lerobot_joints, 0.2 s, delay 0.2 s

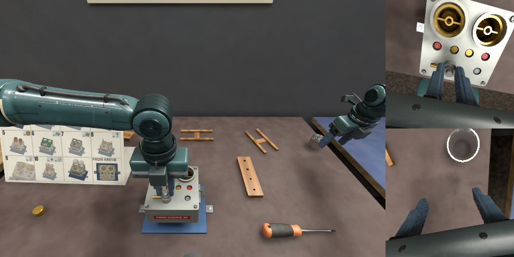R joints 93 56 -106 54 103 -68 -14, 581 -500 106, 22 4 -98, 18 -98 0, 72. L joints 101 29 -100 117 97 -81 87, 360 65 152, 0 0 -100, -1 -100 0, 18. Torso joints 377. Base. Head 0 37. Camera 116 0 519, 80 0 -60, 0 -100 0
{"right_j1.pos": 93.2, "right_j2.pos": 55.7, "right_j3.pos": -106.4, "right_j4.pos": 53.9, "right_j5.pos": 103.1, "right_j6.pos": -67.6, "right_j7.pos": -14.2, "right_grip.pos": 66, "left_j1.pos": 101.2, "left_j2.pos": 28.6, "left_j3.pos": -100.2, "left_j4.pos": 117.3, "left_j5.pos": 96.7, "left_j6.pos": -81.4, "left_j7.pos": 86.7, "left_grip.pos": 16, "t1.pos": 377.0, "forward.pos": 0.0, "left.pos": 0.0, "turn_left.pos": 0.0, "pan.pos": -0.1, "tilt.pos": 37.0}

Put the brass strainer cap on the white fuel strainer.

{"right_j1.pos": 93.3, "right_j2.pos": 55.7, "right_j3.pos": -106.4, "right_j4.pos": 54.0, "right_j5.pos": 103.0, "right_j6.pos": -67.7, "right_j7.pos": -14.1, "right_grip.pos": 66, "left_j1.pos": 103.8, "left_j2.pos": 31.7, "left_j3.pos": -98.0, "left_j4.pos": 118.7, "left_j5.pos": 100.1, "left_j6.pos": -83.8, "left_j7.pos": 87.9, "left_grip.pos": 16, "t1.pos": 377.0, "forward.pos": -0.1, "left.pos": 0.2, "turn_left.pos": 0.0, "pan.pos": -0.1, "tilt.pos": 37.0}
